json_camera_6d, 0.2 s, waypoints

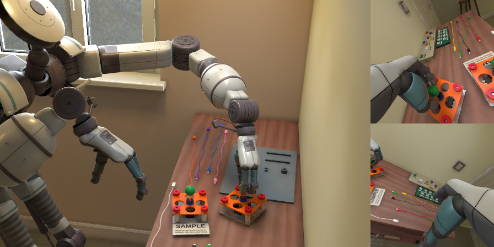R -177 161 1322, -1 89 45, 92 19 -35, 119, tips 21 -14 152, 30 130 154, 6 130 155. L 201 210 1692, -1 90 44, -21 -44 87, 31, tips 21 -33 153, 34 -84 154, 8 -83 154. Base. Camera 1059, 1 -89 -45
{"right": {"position": [-0.177, 0.161, 1.322], "rotation": [0.400, -0.409, 0.820, 0.917, 0.187, -0.353], "gripper": 0.119, "thumb": [0.021, -0.014, 0.152], "index": [0.030, 0.130, 0.154], "middle": [0.006, 0.130, 0.155]}, "left": {"position": [0.201, 0.210, 1.692], "rotation": [-0.977, 0.086, -0.196, -0.214, -0.436, 0.874], "gripper": 0.031, "thumb": [0.021, -0.033, 0.153], "index": [0.034, -0.084, 0.154], "middle": [0.008, -0.083, 0.154]}, "base": [0.000, 0.000, 0.000]}

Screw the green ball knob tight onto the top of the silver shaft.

{"right": {"position": [-0.177, 0.161, 1.322], "rotation": [0.400, -0.409, 0.820, 0.917, 0.187, -0.353], "gripper": 0.119, "thumb": [0.021, -0.014, 0.152], "index": [0.030, 0.130, 0.154], "middle": [0.006, 0.130, 0.155]}, "left": {"position": [0.200, 0.211, 1.691], "rotation": [-0.888, 0.204, -0.412, -0.460, -0.393, 0.796], "gripper": 0.041, "thumb": [0.022, -0.026, 0.153], "index": [0.034, -0.090, 0.154], "middle": [0.008, -0.089, 0.154]}, "base": [0.000, 0.000, 0.000]}
